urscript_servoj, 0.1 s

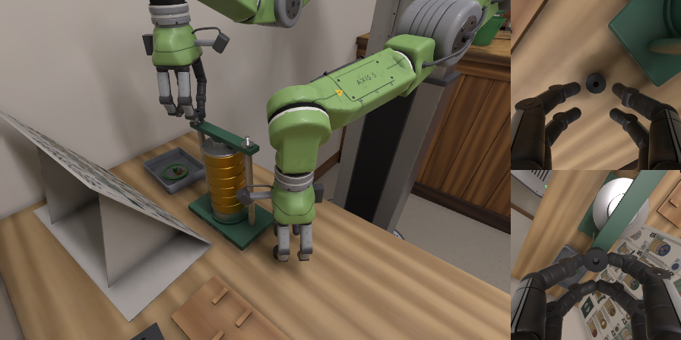R joints -11 30 28 58 113 156 83, 610 -98 241, 0 0 -100, 76 65 0, 23, tips 18 -19 146, 18 20 146, -18 6 142, -18 -6 142. L joints -6 13 41 30 31 -101 89, 573 143 43, 0 0 -100, -63 -78 0, 38, tips 19 27 147, 18 -27 147, -18 -27 146, -18 27 147. Torso joints 831. Camera 830 355 464, -51 -61 -60, -75 66 -3
servoj([-0.1871, 0.5200, 0.4885, 1.0174, 1.9716, 2.7227, 1.4504]) # right
rq_move(208) # right
set_thumb([0.018, -0.019, 0.146]) # right
set_index([0.018, 0.020, 0.146]) # right
set_middle([-0.018, 0.006, 0.142]) # right
set_ring([-0.018, -0.006, 0.142]) # right
servoj([-0.1130, 0.2192, 0.7233, 0.5220, 0.5415, -1.7605, 1.5533]) # left
rq_move(179) # left
set_thumb([0.019, 0.027, 0.147]) # left
set_index([0.018, -0.027, 0.147]) # left
set_middle([-0.018, -0.027, 0.146]) # left
set_ring([-0.018, 0.027, 0.147]) # left
set_torso([0.831])

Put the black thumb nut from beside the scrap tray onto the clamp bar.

servoj([-0.1815, 0.5114, 0.4325, 1.1142, 1.8654, 2.8380, 1.8800]) # right
rq_move(237) # right
set_thumb([0.018, -0.005, 0.141]) # right
set_index([0.018, 0.000, 0.138]) # right
set_middle([-0.018, 0.001, 0.139]) # right
set_ring([-0.018, -0.001, 0.139]) # right
servoj([-0.1132, 0.2203, 0.7219, 0.5209, 0.5408, -1.7597, 1.5532]) # left
rq_move(178) # left
set_middle([-0.018, -0.026, 0.147]) # left
